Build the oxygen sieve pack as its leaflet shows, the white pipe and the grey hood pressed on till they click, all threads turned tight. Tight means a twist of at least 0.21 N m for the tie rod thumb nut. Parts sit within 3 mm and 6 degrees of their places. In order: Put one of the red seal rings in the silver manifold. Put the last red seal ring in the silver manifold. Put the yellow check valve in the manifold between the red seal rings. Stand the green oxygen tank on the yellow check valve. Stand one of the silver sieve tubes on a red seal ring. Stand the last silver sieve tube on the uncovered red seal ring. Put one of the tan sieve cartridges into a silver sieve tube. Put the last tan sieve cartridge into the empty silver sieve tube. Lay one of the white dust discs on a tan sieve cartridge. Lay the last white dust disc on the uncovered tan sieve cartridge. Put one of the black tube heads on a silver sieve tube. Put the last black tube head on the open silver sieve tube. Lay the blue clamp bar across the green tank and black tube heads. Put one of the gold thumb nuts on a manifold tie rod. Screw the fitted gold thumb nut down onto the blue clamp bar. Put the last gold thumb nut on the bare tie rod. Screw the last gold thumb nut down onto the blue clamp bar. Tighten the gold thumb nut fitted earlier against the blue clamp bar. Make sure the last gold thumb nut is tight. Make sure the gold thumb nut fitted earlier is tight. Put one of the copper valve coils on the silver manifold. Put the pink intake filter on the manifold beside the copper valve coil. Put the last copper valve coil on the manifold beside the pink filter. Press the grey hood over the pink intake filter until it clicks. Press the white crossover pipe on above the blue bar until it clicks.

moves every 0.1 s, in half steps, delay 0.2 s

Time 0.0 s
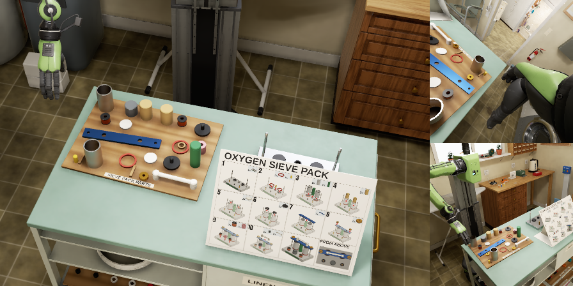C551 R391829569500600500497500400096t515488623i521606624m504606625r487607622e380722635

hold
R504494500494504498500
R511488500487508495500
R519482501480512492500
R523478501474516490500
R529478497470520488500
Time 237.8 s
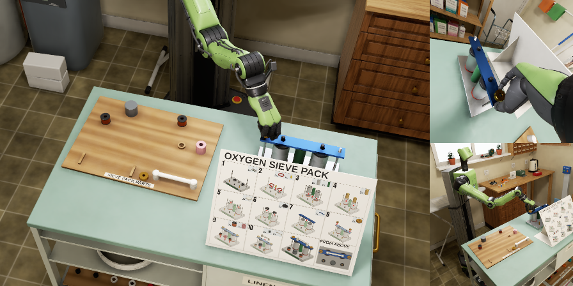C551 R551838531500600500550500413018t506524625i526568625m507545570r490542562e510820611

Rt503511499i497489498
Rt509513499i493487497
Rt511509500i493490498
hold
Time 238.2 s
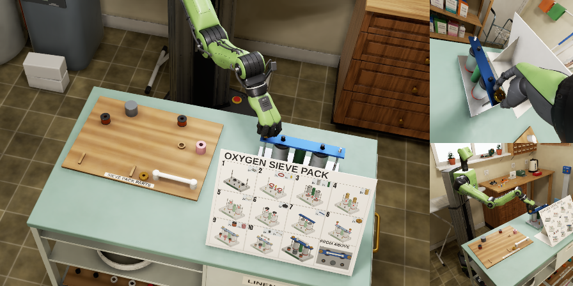C551 R551838531500600500550500413004t500533624i531559625m507545570r490542562e509820611

Rt511508499i494492497
Rt511508498i493491496
Rt513509497i493491495
Rt513510497i493491496
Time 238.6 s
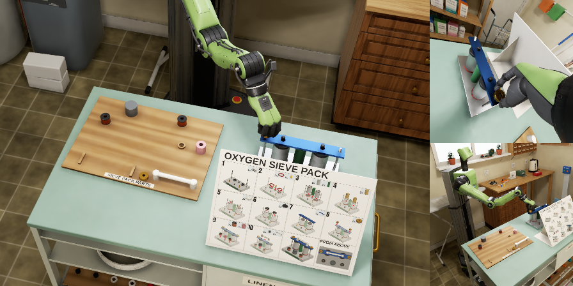C551 R551838531500600500550500413008t504531625i527562626m507545570r490542562e509820611

Rt512511496i493490496
Rt511513496i494489496
Rt509513496
Rt504500500i497500500
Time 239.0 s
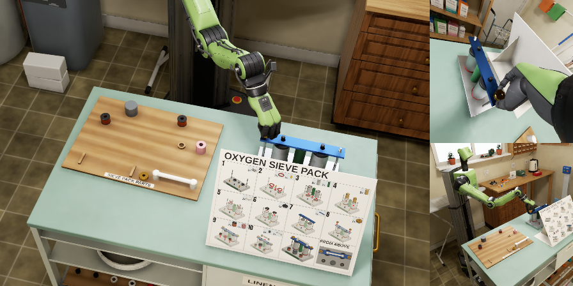C551 R551838531500600500550500413013t513527625i517566626m507545570r490542562e509820611

Rt503497500i499503500
Rt502496500i499505500
Rt498497500i501503500
R500500500t491499500i508501500
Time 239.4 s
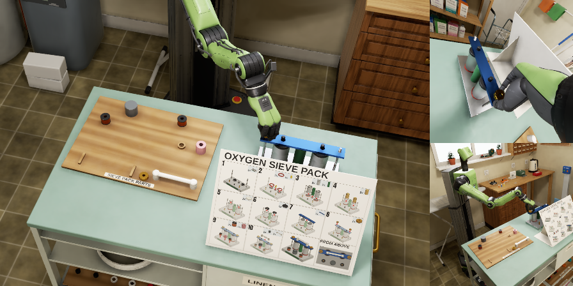C551 R551838531500600500550500413018t517524625i515569626m507545570r490542562e509820611

Rt484503500i514496500
Rt483507500i515493500
Rt490509500i509492500
Rt500511499i501490499
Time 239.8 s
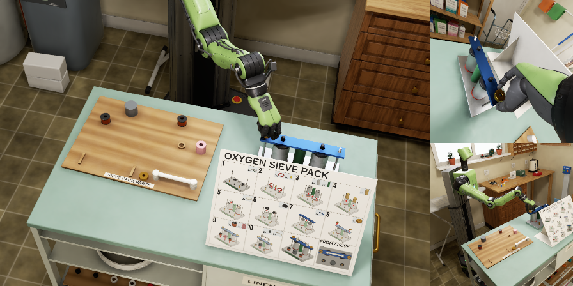C551 R551838531500600500550500413016t502526625i529567626m507545570r490542562e509820611

Rt508513498i495488497
Rt510512498i493488496
Rt511507499i494491497
Rt511507500i494492497
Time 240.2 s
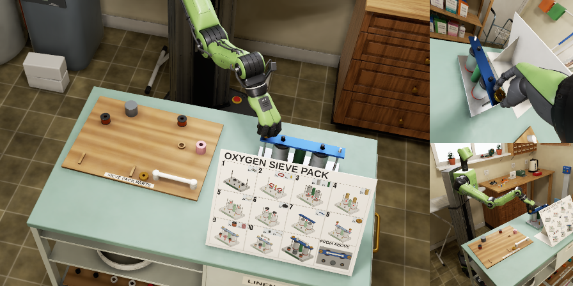C551 R551838531500600500550500413003t500534624i530559625m507545570r490542562e509820611

Rt512507499i494492497
Rt513508498i493492496
Rt513509497i492491496
Rt513510497i493490496
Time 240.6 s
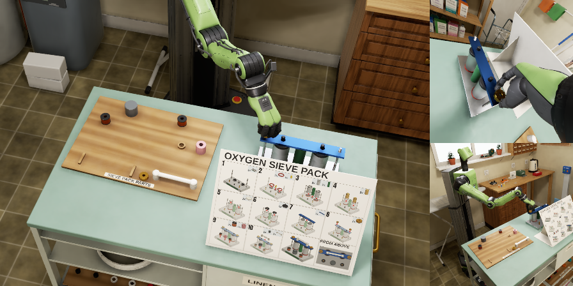C551 R551838531500600500550500413009t504530625i526563626m507545570r490542562e509820611

Rt512512496i494489496
Rt511513496
Ri498487497
Rt503499500i498502500
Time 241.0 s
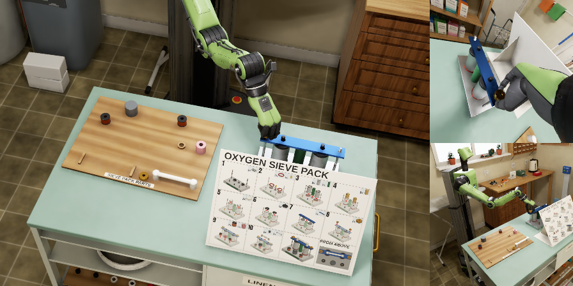C551 R551838531500600500550500413014t514527625i517566625m507545570r490542562e509820611

Rt502496500i498505500
Rt500495500
R500500500t494497500i505502500
Rt486501500i512498500
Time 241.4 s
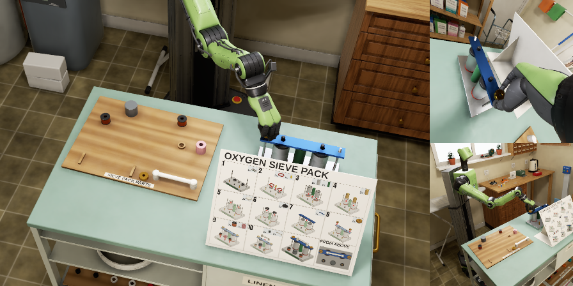C551 R551838531500600500550500413019t517524625i514570626m507545570r490542562e509820611

Rt483506500i516494500
Rt487509500i512492500
Rt496510499i504491499
Rt505512499i497489498
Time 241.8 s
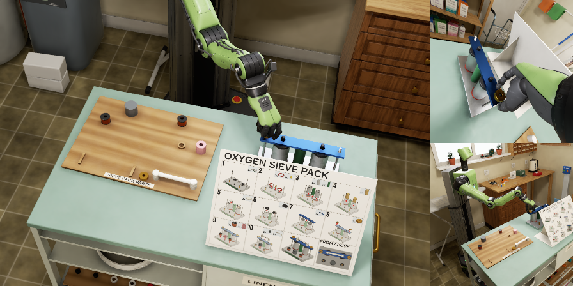C551 R551838531500600500550500413013t499527625i531565626m507545570r490542562e509820611

Rt510513499i494487497
Rt511508500i494491498
Rt511507499i494492497
Rt511507499i493492497
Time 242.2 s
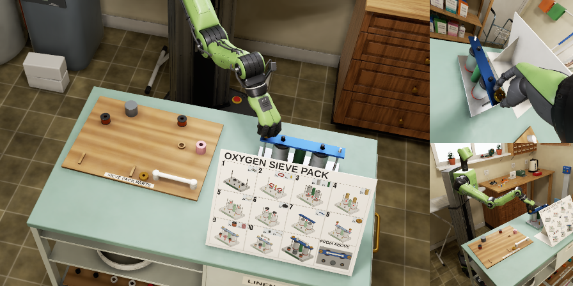C551 R551838531500600500549500413004t501533625i530559626m507545570r490542562e509820611

Rt512508498i493491496
Rt513509497i493491496
Rt513510497i493491496
Rt512512496i493490496
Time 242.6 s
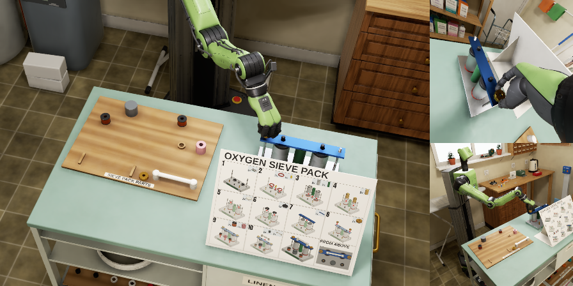C551 R551838531500600500550500413010t506529625i525563626m507545570r490542562e509820611

Rt511513496i495488496
Rt509514496
Rt504500500i498501500
Rt503497500i499504500
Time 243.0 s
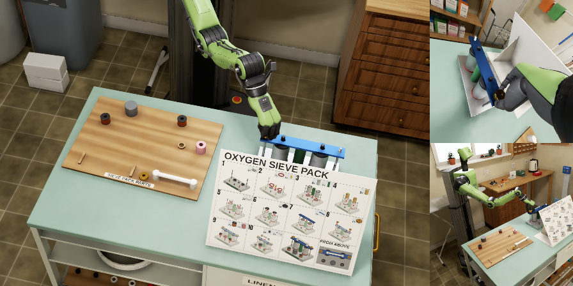C551 R551838531500600500550500413014t515527625i516566626m507545570r490542562e509820611

Rt502496500i499505500
Rt497497500i502503500
Rt489499500i509500500
Rt483504500i515495500
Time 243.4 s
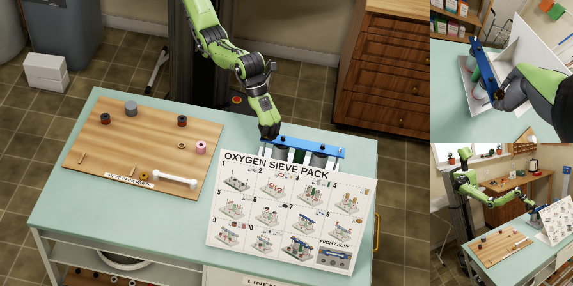C551 R551838531500600500550500413020t517523625i515571626m507545570r490542562e509820611

Rt484508500i515492500
Rt492509499i508492499
Rt502511499i499490498
Rt509513499i493488497
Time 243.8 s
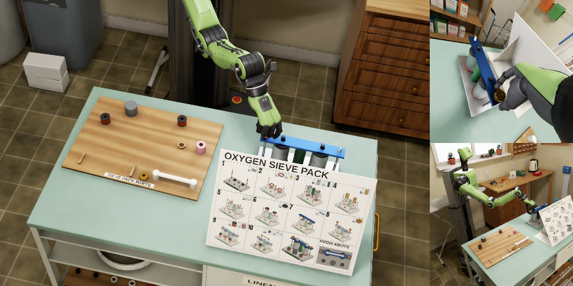C551 R551838531500600500550500413010t498530625i533563626m507545570r490542562e509820611

Rt510512499i493488497
Rt511508500i494491498
Rt512507499i494492497
Rt512507498i493492496
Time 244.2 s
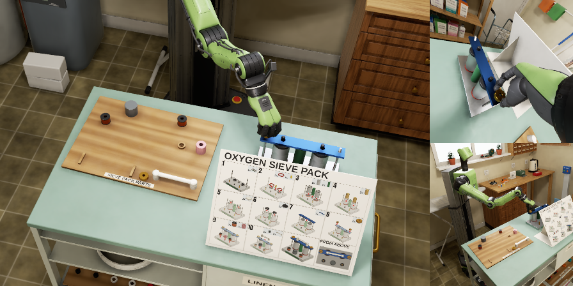C551 R551838531500600500550500413004t501533625i530560626m507545570r490542562e509820611

Rt513509497i493491496
Rt513510497i493491496
Rt513511497i493490497
Rt512512496i494489496
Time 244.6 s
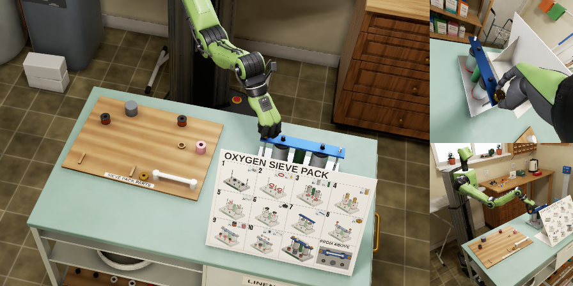C551 R551838531500600500550500413011t507529625i523564626m507545570r490542562e509820611

Rt510513496
Ri499487497
Rt503498500i498502500
Rt502495500i499505500
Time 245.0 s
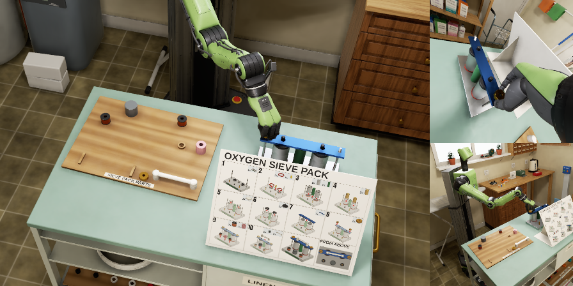C551 R551838531500600500550500413014t516527625i516566626m507545570r490542562e509820611

Rt499496500
Rt492498500i506502500
Rt485503500i513497500
Rt483507500i516493500
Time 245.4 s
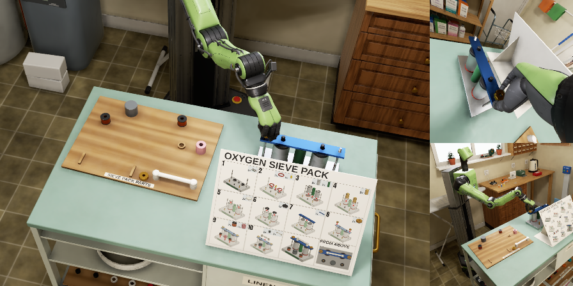C551 R551838531500600500550500413020t515523625i517570626m507545570r490542562e509820611

R500500500t488508500i511492500
Rt498510500i503491499
Rt507512499i495489498
Rt510513498i492487496
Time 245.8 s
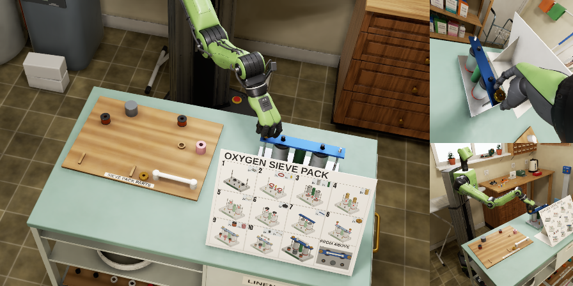C551 R551838531500600500550500413008t498531625i532562626m507545570r490542562e509820611

Rt511508499i494491497
Rt511507499i494492497
Rt512507499i494492497
Rt512508498i493492496
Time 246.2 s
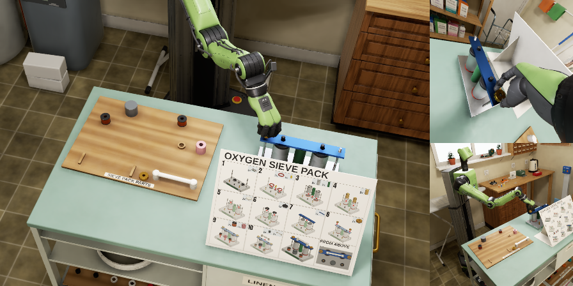C551 R551838531500600500550500413006t502532625i529560626m507545570r490542562e509821611

Rt512509497i493491496
Rt513510497i493490496
Rt512512496i494489496
Rt511513496i496488496
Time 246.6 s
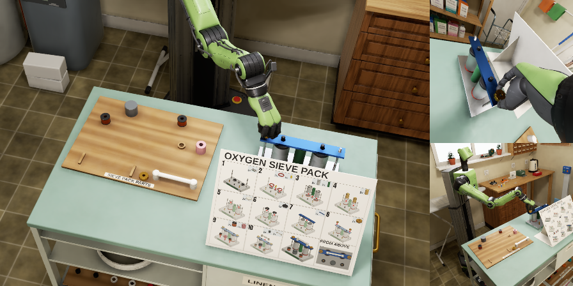C551 R551839531500600500550500413012t509528625i521565626m507545570r490542562e509820611

Rt509514496i498488497
Rt504499500i498501500
Rt502496500i499504500
Rt501495500i499504500
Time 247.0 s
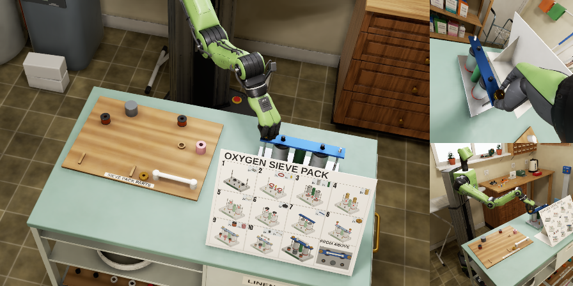C551 R551839531500600500550500413014t516527625i515567626m507545570r490542562e509821611

Rt496497500i504503500
Rt488501500i511499500
Rt483506500i516495500
Rt485508500i514492500
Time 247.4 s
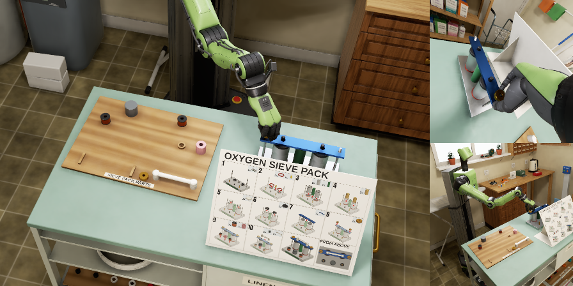C551 R551838531500600500550500413020t512523625i520570626m507545570r490542562e509820611

Rt494509499i506492499
Rt503511499i497489498
Rt509513499i493487497
Rt511508500i494491498
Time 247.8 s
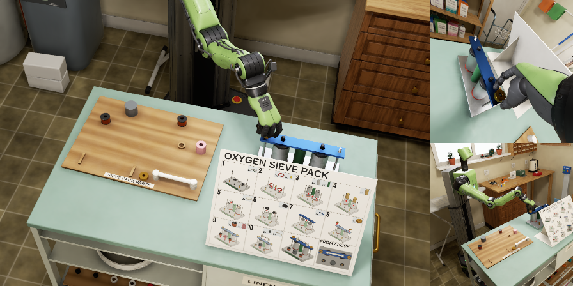C551 R551838531500600500550500413005t499533624i531560625m507545570r490542562e509820611

Ri494492497
Rt511508499
Rt511508498i493492496
Rt513509497i493492496
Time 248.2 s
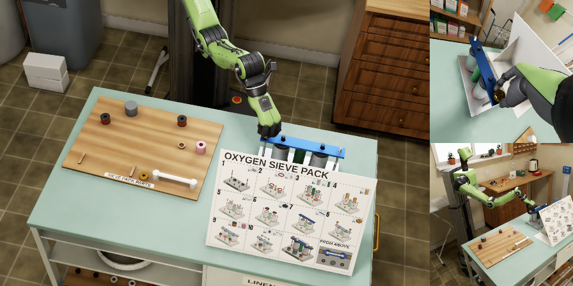C551 R551838531500600500550500413007t502532625i529561626m507545570r490542562e509820611

Rt513510497i492491496
Rt513511497i493490497
Rt511512496i494489496
Rt510514496i497488497
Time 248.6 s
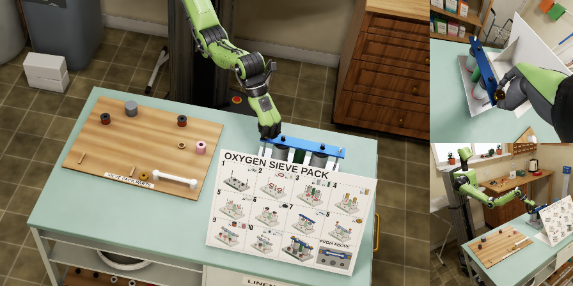C551 R551838531500600500550500413013t511528625i520565626m507545570r490542562e509820611

Rt504500499i497500500
Rt502497500i499503500
Rt501496500i499504500
Rt498497500i501503500
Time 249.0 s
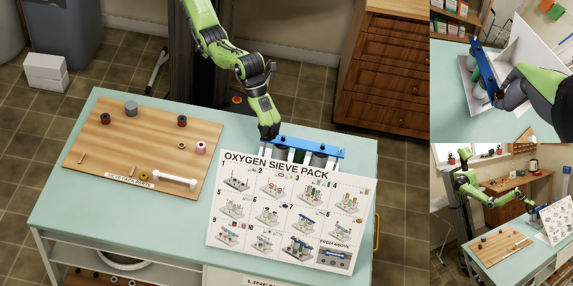C551 R551838531500600500550500413016t517526625i515568626m507545570r490542562e509821611

Rt491499500i508501500
Rt484503500i514497500
Rt484507500i516493500
Rt490509500i509492500
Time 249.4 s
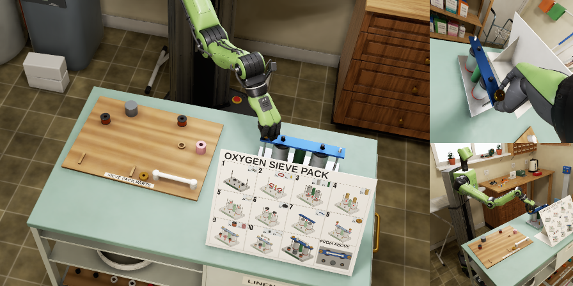C551 R551838531500600500550500413019t508524625i523569626m507545570r490542562e509820611

Rt500510500i501490499
Rt507513499i494488497
Rt510513498i493488496
Rt511508499i494491497
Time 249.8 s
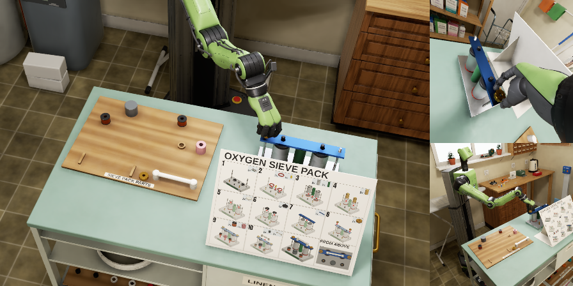C551 R551838531500600500550500413004t500533625i531559625m507545570r490542562e509820611

R500500500
Rt512507499i494492497
Rt513508498i493492496
Rt513509497i492491496
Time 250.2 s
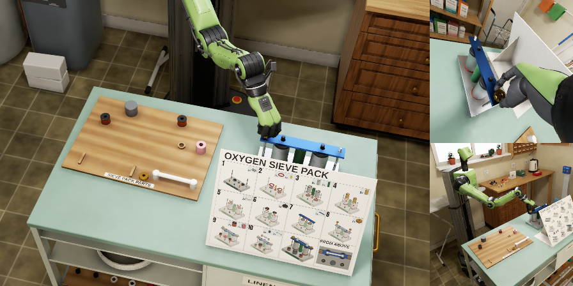C551 R551838531500600500550500413007t503531625i528561626m507545570r490542562e509821611

Rt513510497i492490496
Rt512512496i494489496
Rt511513496i496488496
hold
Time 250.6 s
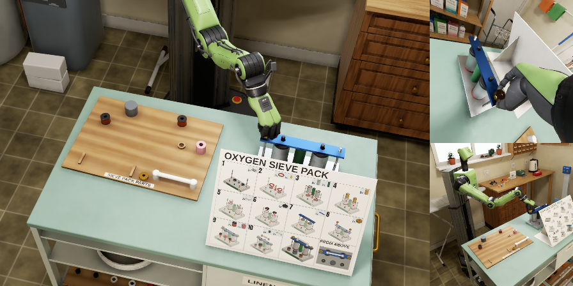C551 R551839531500600500550500413013t512527625i518566626m507545570r490542562e509821611

Rt503498500i498501500
Rt502495500i499504500
Rt500495500i499504500
Rt494497500i505502500
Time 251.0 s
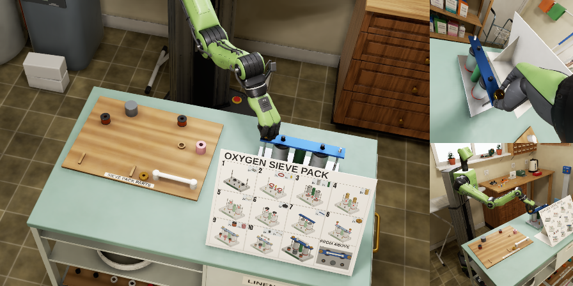C551 R551839531500600500550500413017t517525625i515568626m507545570r490542562e509821611

Rt486502500i512499500
Rt482507500i516494500
Rt487509500i513492500
Rt496510499i504491499
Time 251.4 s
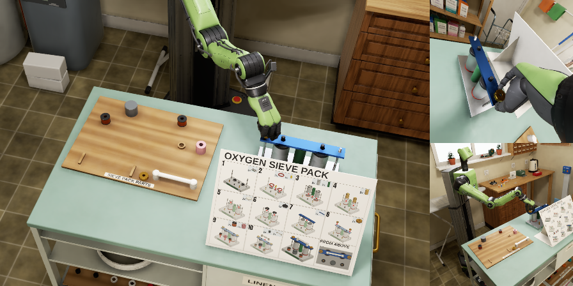C551 R551839531500600500550500413017t504525625i527568626m507545570r490542562e509821611

Rt505512499i496489498
Rt510512499i493487497
Rt511508500i494491498
Rt511507499i494491497
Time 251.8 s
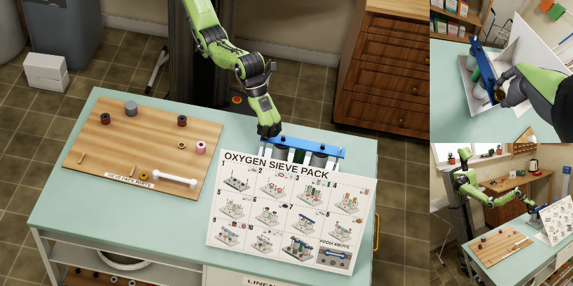C551 R551838531500600500550500413003t500534625i530559625m507545570r490542562e509821611

Rt511507499i493492497
Rt512508498i493491496
Rt513509498i493491496
Rt513510497i493490496
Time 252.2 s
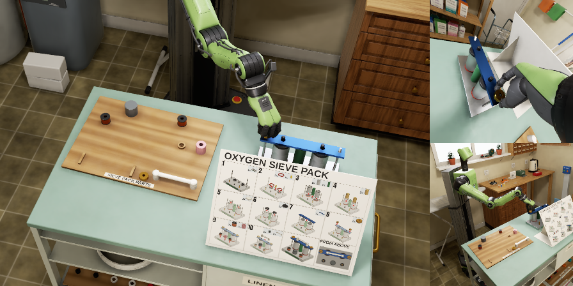C551 R551838531500600500550500413008t504531625i526562626m507545570r490542562e509821611

Rt512511496i493489496
Rt511512496i494488496
Rt509513496
Rt504500500i498501500
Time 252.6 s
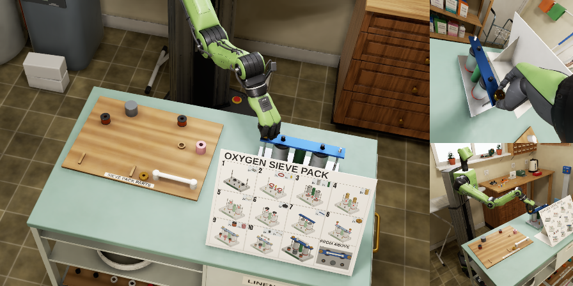C551 R551839531500600500550500413013t513527625i517566626m507545570r490542562e509821611

Rt502497500i499504500
Rt501496500i499504500
Rt497496500i503503500
Rt490499500i510500500
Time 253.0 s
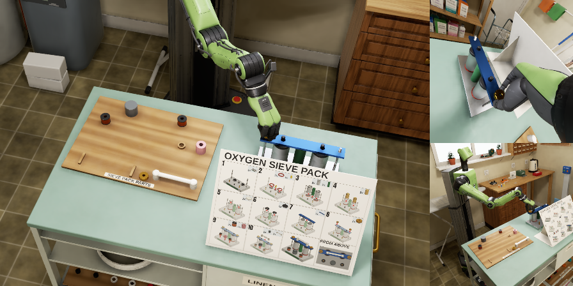C551 R551839531500600500550500413018t517525625i514569626m507545570r490542562e509821611

Rt483504500i515496500
R500500500t484508500i515492500
Rt492509499i508492499
Rt502511499i499490498
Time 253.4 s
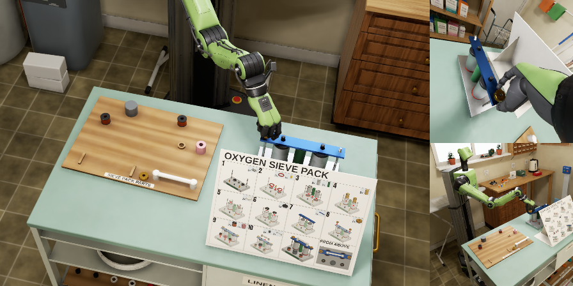C551 R551839531500600500550500413015t500526625i530566626m507545570r490542562e509821611

Rt509513499i493488497
Rt510512499i493488497
Rt511507500i494491498
Rt511507499i494492497
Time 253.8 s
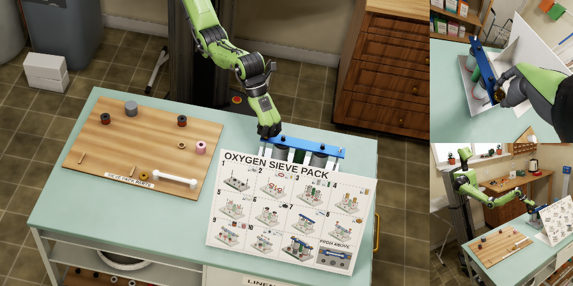C551 R551839532500600500550500413004t500534625i530559625m507545570r490542562e509821611

Rt512507498i493492496
Rt513508498i493491496
Rt513509497i493491496
Rt512511496i493490496
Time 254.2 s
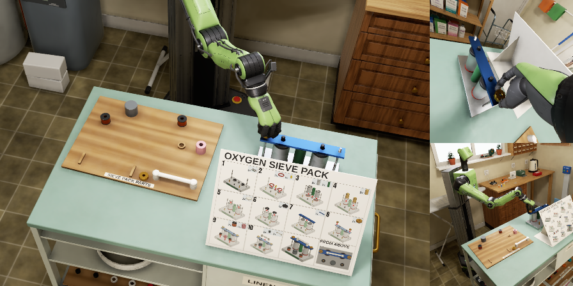C551 R551839531500600500550500413010t505530625i525563626m507545570r490542562e509821611

Rt512512496i494489496
hold
Rt508514497i499487497
Rt503498500i498502500
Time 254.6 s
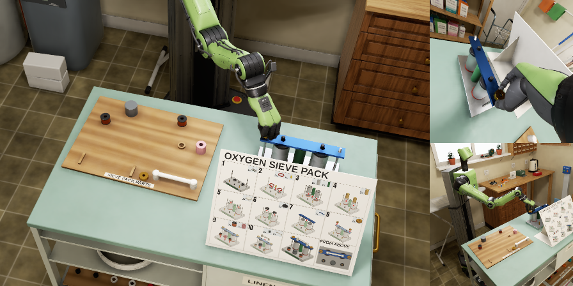C551 R551839531500600500550500413014t515527625i516566625m507545570r490542562e509821611

Rt502495500i498505500
Rt499495500i500504500
R500500500t492498500i506502500
Rt485503500i513497500
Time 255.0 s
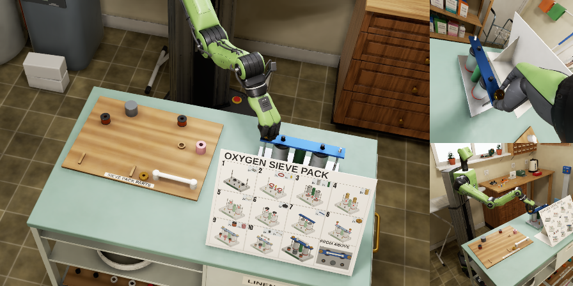C551 R551839532500600500550500413019t517523625i515570626m507545570r490542562e509821611

Rt483507500i516493500
Rt488508500i511492500
Rt498510500i503491499
Rt507512499i496488498
